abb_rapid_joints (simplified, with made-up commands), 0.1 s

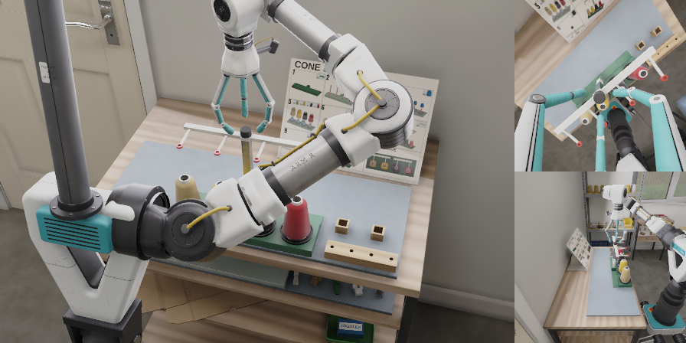R joints 141 53 -98 108 -61 105 41, 440 -190 290, 0 -1 -100, -96 -28 0, 60, tips 0 -39 199, 32 17 199, -30 18 200. Torso joints 198. Base. Camera -555 -522 1103, 70 22 -68, 26 -96 -4
MoveAbsJ [140.6,53.1,-98.3,108.3,-60.9,104.6,41.0], v10, fine, tool0;
g_MoveTo 60.2;
Set_thumb [0.0,-38.7,199.4];
Set_index [31.6,17.1,199.4];
Set_middle [-29.8,18.2,199.6];
Set_torso [197.5];
Set_base [0.0,0.0,0.0];

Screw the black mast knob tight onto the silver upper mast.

MoveAbsJ [144.6,53.4,-96.7,109.5,-56.4,107.6,43.6], v200, fine, tool0;
g_MoveTo 71.6;
Set_thumb [0.0,-42.3,199.5];
Set_index [37.3,20.9,199.4];
Set_middle [-36.2,20.9,199.9];
Set_base [0.1,0.1,0.0];
